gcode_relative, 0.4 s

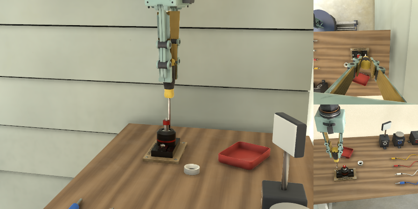R 775 -422 1056, 1 0 -100, 99 -17 1, 30. Camera -237 -620 1234, 94 21 -25, 22 -98 0

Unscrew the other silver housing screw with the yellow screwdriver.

G91 G1 X-2.3 Y-1.1 Z0.1 A0.2 B0.1 C35.1 S21.2
